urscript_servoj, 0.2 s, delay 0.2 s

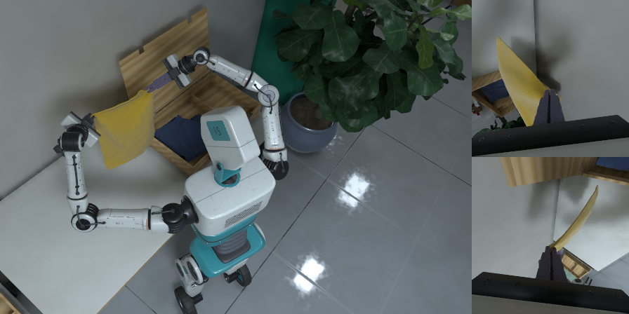R joints 142 11 -118 60 -13 59 99, 536 91 1367, 26 75 -61, -78 -21 -59, 3. L joints 86 62 -26 93 91 -93 138, 527 349 1333, 74 -41 -54, 68 47 57, 3. Torso joints 377. Base. Camera -505 532 2528, 42 -40 -82, -54 -83 13
servoj([2.4720, 0.1976, -2.0621, 1.0477, -0.2331, 1.0232, 1.7324]) # right
rq_move(250) # right
servoj([1.5050, 1.0900, -0.4468, 1.6220, 1.5851, -1.6310, 2.4167]) # left
rq_move(250) # left
set_torso([0.377])
set_base([0.000, 0.000, 0.0000])

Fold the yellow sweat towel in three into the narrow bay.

servoj([2.5013, 0.2085, -2.0850, 1.0446, -0.2461, 1.0374, 1.7721]) # right
rq_move(255) # right
servoj([1.7198, 0.9356, -0.6164, 1.5942, 1.3600, -1.7956, 2.3954]) # left
rq_move(255) # left
set_base([0.000, 0.000, -0.0002])
